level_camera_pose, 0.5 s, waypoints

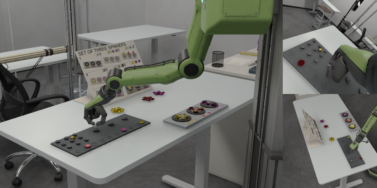R -183 610 1435, 7 100 -4, -87 8 48, 1, tips 17 35 106, 18 57 109, 6 44 64, -10 42 57. Camera 668, 0 32 95, 100 0 0
R454653609507600496413508548001t500500500i500500500m500500500r500500500

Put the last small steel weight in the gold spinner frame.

R485650623509599488444515581000t501510495i502491494m500501499
